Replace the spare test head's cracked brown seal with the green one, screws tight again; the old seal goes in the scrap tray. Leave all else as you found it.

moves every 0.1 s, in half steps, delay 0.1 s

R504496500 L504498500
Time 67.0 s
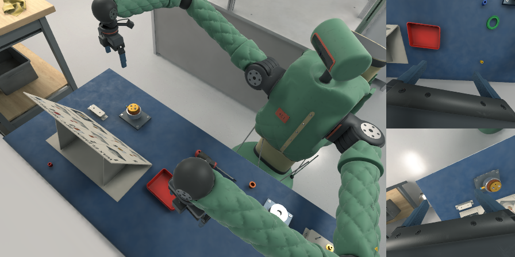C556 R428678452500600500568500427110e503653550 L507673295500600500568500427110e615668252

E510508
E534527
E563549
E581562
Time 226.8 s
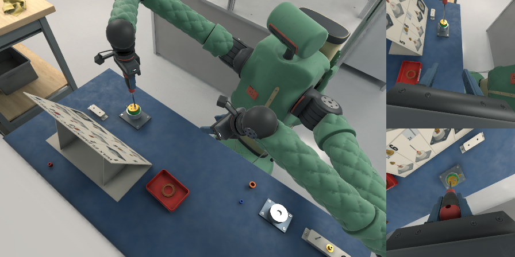C556 R451671409500600500433500574032e447638533 L524661360454575548572500569058e648660269

hold
R503496499500500500500
hold
hold
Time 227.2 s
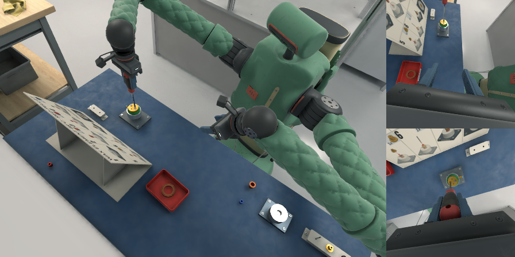C556 R451671409500600500426500567032e447639533 L524661361454575548572500569058e648660269

R502500501
R502504501e501492494
R504504500499498502500e504486493
R504504500499504502500e504486493
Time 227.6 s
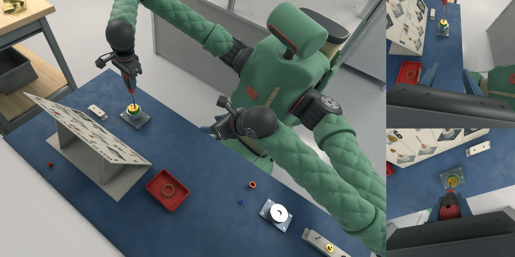C556 R450672409500600500426500567032e447638533 L524661360454575548572500569058e648660269

R502504501500534500500
R502504501501566498500
R502502501500588500500
R504502502500602500500e506484494
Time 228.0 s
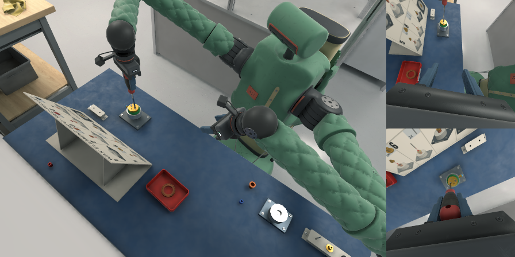C556 R450672409500600500443500582032e449635534 L524661360454575548572500569058e648660269

R504502502500608500500
R504502500500610500500
R504502500500608500500e509476489
R505502498500610500500
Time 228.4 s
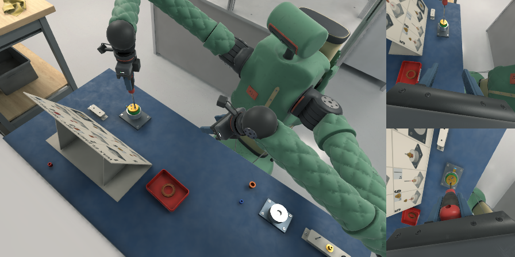C556 R451672409500600499517501599032e452630535 L524661361454575548572500569058e648660269

R504502500500608500500e510476490
R504502500500610500500
R503502499498610499500
R503502499500608500500e511472488
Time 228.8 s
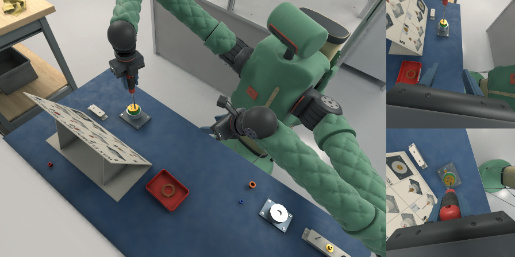C556 R451672409499600500583501556032e455624535 L524661360454575548572500569058e648661269

R503502499500608500500
R503502499500610500500
R503502499500606500500e516468488
R502502501500602500500e507480488
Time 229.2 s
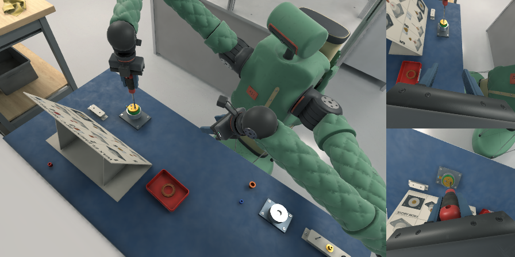C556 R451672409500600500598500480032e459617535 L524661360454575548572500569058e648661269

R502502501500604500500e506484489
R502502501500606500500
R502502501500610500500
R504502502500610500500e523460483
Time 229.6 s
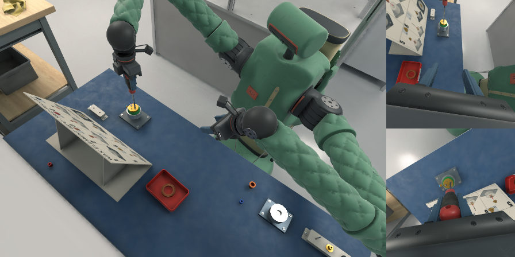C556 R451672409500600500557500418032e462612535 L524661360454575548572500569058e648661269

R504502500500610500500
R503502499500608500500
R502502501500608500500e532452474
R502502501500606500500
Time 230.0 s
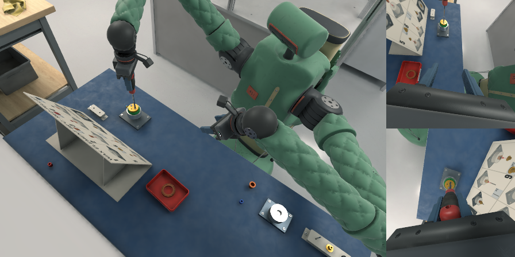C556 R451672409500600499480499402032e470602534 L524661361454575548573500569058e648660269

R504502502500592500500e513476480
R504502502502570501500e484510487
R501500503501540498500
R501500503e485512490
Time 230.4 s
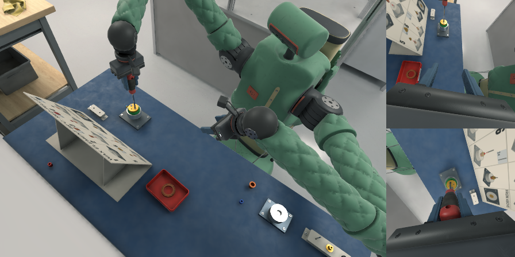C556 R451672408499600500424499435032e473598532 L524661360454575548572500569058e648660269

Re488506489
hold
hold
R503496499
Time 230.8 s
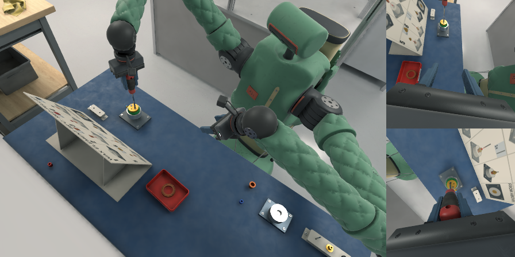C556 R451672409500600499420499440032e472599533 L524661360454575548572500569058e648660269

R501490498503498499500
R503488499500464500500
R504492500500420500500
R504496502500396500500e456550496
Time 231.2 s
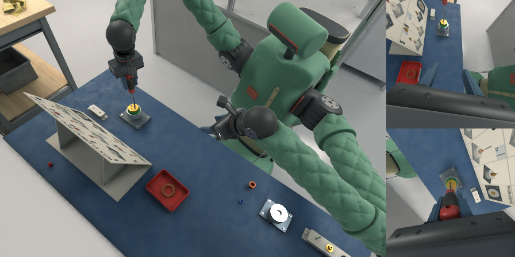C556 R451671408500600500427500432032e471600533 L524661360454575548572500569058e648660269

R502496501500392500500
R504498502500388500500
R506498501500390500500e463544493
R506496501500390500500
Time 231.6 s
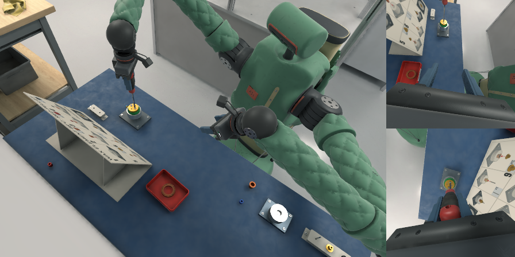C556 R451671408500600500497500400032e464610535 L524661360454575548572500569058e648660269

R504496502500390500500
R504496502500388500500e472538489
R503498504500390500500
R501498503500390500500
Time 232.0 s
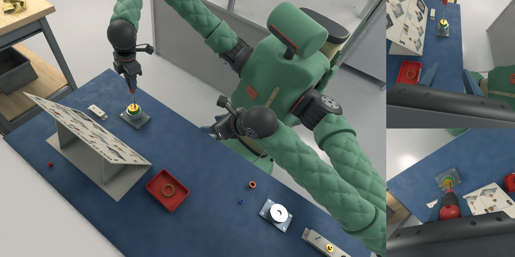C556 R452671409500600500571500430032e458618535 L524661360454575548572500569058e648660269

R502496501500390500500e477530487
R504496502500392500500
R504498502500390500500e477530487
R502496501499390502500
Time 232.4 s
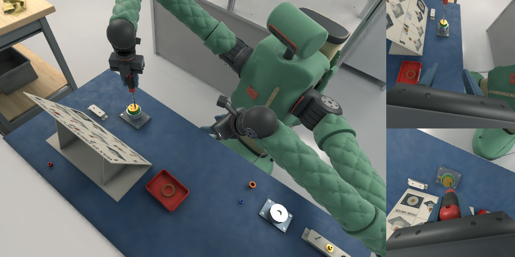C556 R451671409500600500600500504032e454625535 L524661360454575548572500569058e648660269

R502498501499388502500e480528487
R502496501500388500500
R502496501502390501500e484524484
R500496500502388501500
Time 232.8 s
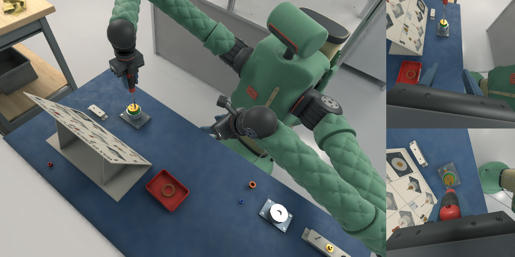C556 R451671409500600500566500575032e451631535 L524661361454575548572500569058e648660269

R501498498500392500500e483524486
R503496499500392500500
R503498499500390500500e484522487
R503496499500390500500
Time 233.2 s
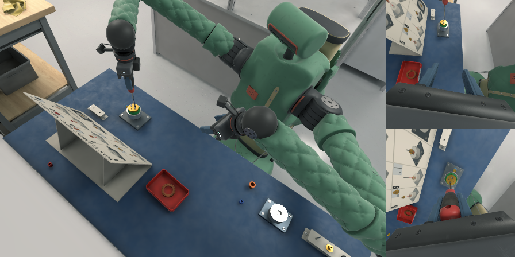C556 R451671409500600500490500599032e448636534 L524661360454575548572500569058e648660269

R501496498500392500500e486522488
R503496499500426500500
R503498499500468500500
hold
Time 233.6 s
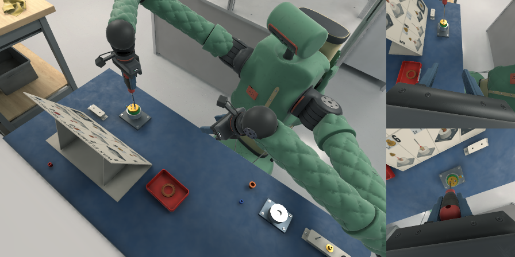C556 R450671409500600500427500569032e446640533 L524661360454575548572500569058e648660269

hold
R502500501
R502502501e501492494
R503504499e505484496
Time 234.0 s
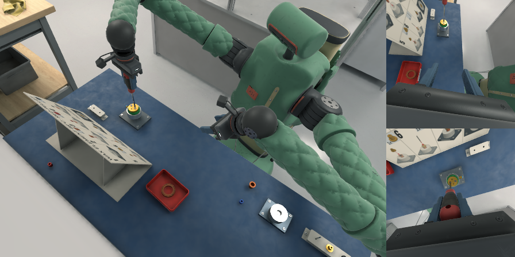C556 R450671409500600500426500567032e446640533 L524661361454575548572500569058e648660269

R504504500500506500500e505484496
R504504502500532500500
R502504501500564500500
R502502501500590500500
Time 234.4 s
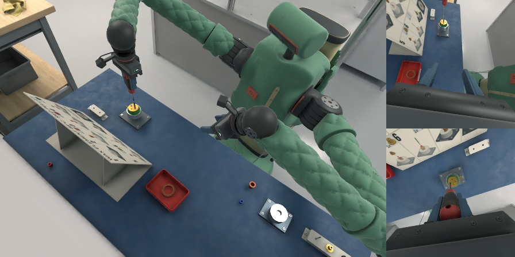C556 R451672409500600500429500570032e448636534 L524661361454575548573500569058e648660269

R504502502500604500500e506482494
R504502500500610500500
R504502500500608500500e507480492
R504502500500610500500
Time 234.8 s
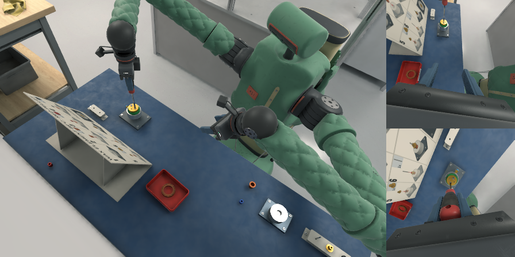C556 R451672409500600500497500600032e450632535 L524661360454575548572500569058e648660269

R504502500500608500500e509478491
R504502500500610500500
R504502500500608500500e509476491
R503502499500610500500
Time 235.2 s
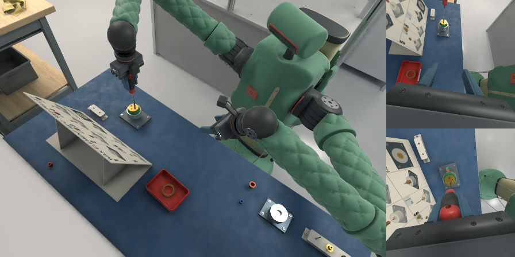C556 R451672409500600500570500572032e453627535 L524661360454575548572500569058e648661269

R503502499500610500500
R503502499500610500500e513472489
R503502499500608500500
R502502501500608500500
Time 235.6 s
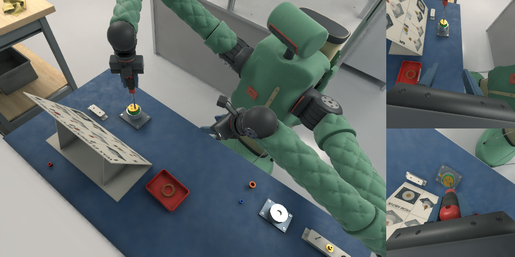C556 R451672409500600500600500499032e457620535 L524661360454575548572500569058e648660269

R502502501500608500500e517466489
R502502501500606500500e509480489
R502502501500602500500e507482488
R502502501500604500500
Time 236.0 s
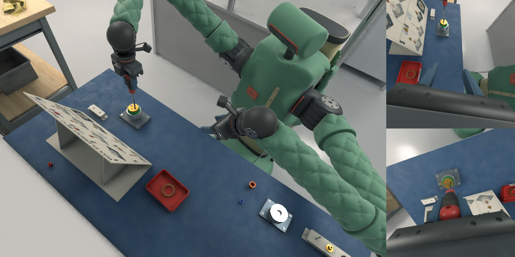C556 R451672409500600500570500429032e461614535 L524661360454575548572500569058e648660269

R504502502500606500500e520462484
R504502500502608501500
R504502500502610501500e528456479
R504502502500606500500
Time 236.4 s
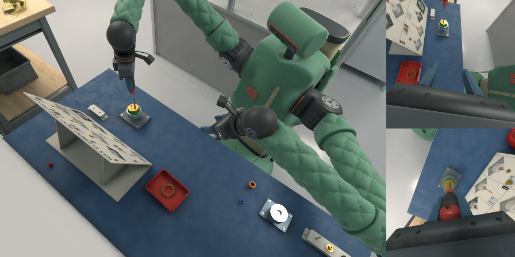C556 R451672409500600500499500400032e466607534 L524661361454575548572500569058e648660269

R502502501500608500500
R502500501500592500500e517468477
R502500501502570501500
R501500503500540500500
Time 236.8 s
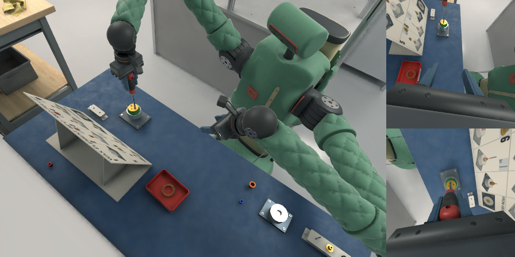C556 R451672409500600499432499427032e473598533 L524661360454575548572500569058e648660269

R503500504500514500500
hold
R504500502
hold
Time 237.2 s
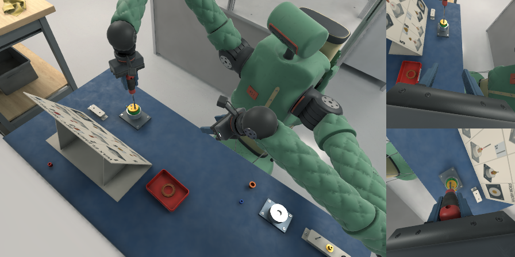C556 R451672409500600499420499440032e475596533 L524661360454575548572500569058e648660269

R503496499
R501490498503498499500
R503488499502464501500
R504490500500420500500e460544498
R504496502500396500500e449558502
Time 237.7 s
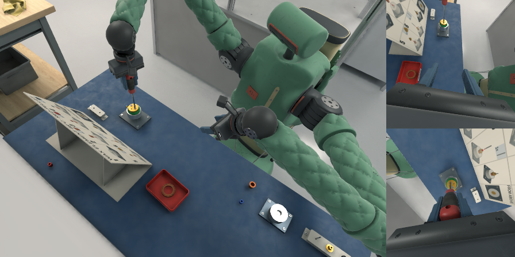C556 R451671408500600500426500432032e474597532 L524661360454575548572500569058e648660269

R502498501500388500500
R504498502500390500500
R506496501500388500500
R506496501500390500500e464544494
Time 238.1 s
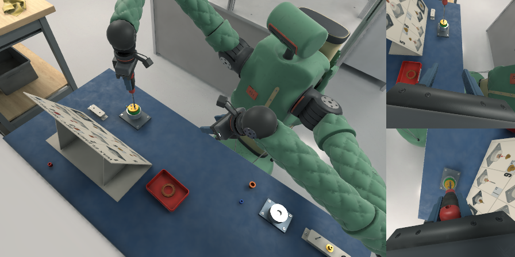C556 R451671408499600500487500401032e465608534 L524661360454575548572500569058e648660269

R504496502500390500500
R503498504501392498500
R504498502500390500500e472538489
R504498502500388500500
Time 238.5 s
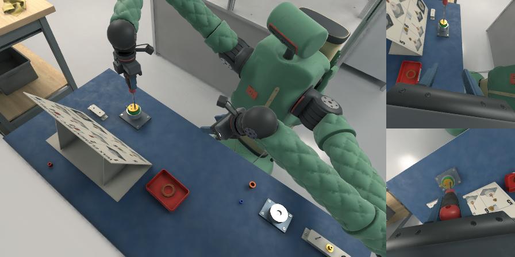C556 R451671409500600500570500429032e460617535 L524661360454575548572500569058e648660269

R503498504502390501500
R501496503500390500500e476530489
R502496501500390500500
R502496501500388500500e477532487
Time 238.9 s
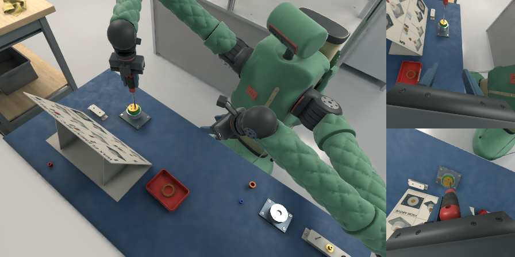C556 R451671409500600500600500503032e455624536 L524661360454575548572500569058e648660269

R502496501499392502500
R500498500500390500500
R502496501500390500500e481524485
R502496501500390500500
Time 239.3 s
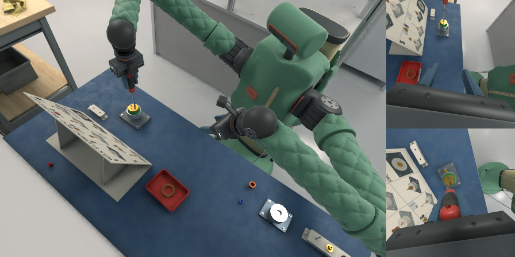C556 R451671409500600500566500575032e452630535 L524661360454575548572500569058e648660269

R500498500499388502500e483526486
R501498498499390502500
R503496499500390500500e484524484
R503496499500390500500
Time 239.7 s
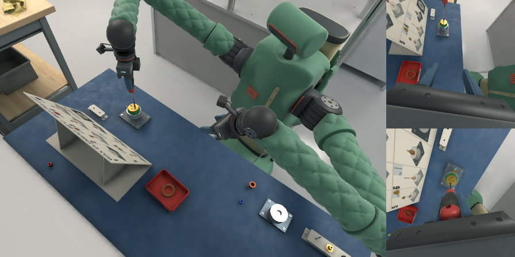C556 R450671409500600500490500600032e449635534 L524661361454575548572500569058e648660269

R501498498500394500500
R503496499500426500500e490514485
R503496499500470500500
R503496499
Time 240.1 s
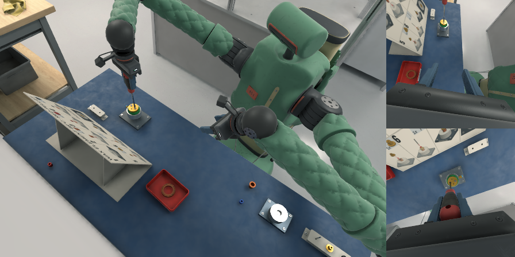C556 R450671409500600500427500569032e447638533 L524661361454575548572500569058e648660269

hold
R504496500
hold
hold
R502500501e499494493
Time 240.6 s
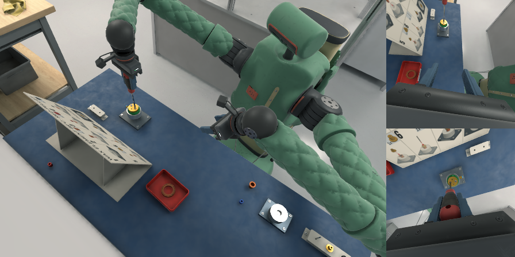C556 R450671409500600500426500567032e447639533 L524661361454575548572500569058e648660269

R504504502e503488495
R504504500e504486493
R504504500502512501500e503486495
R502504501502542501500
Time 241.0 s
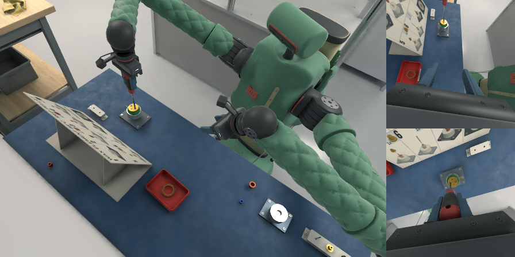C556 R450672409500600499426500567032e448637534 L524661361454575548572500569058e648660269

R502504501500572500500
R504502502500594500500e506484494
R504502502500604500500
R504502502500608500500
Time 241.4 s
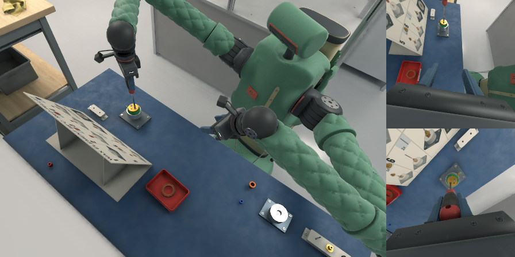C556 R451672409500600499465500594032e450633535 L524661360454575548572500569058e648660269

R504502500501608498500e508478490
R504502500501608498500
R504502500501608498500e509476489
R504502500500610500500
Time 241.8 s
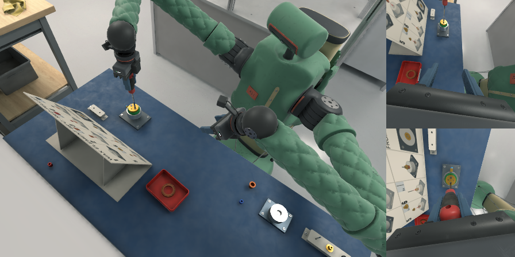C556 R451672409500600500541500591032e453628535 L524661360454575548572500569058e648661269

R505502498500608500500e511472488
R505502498500610500500
R503502499500608500500e511472488
R503502499500610500500
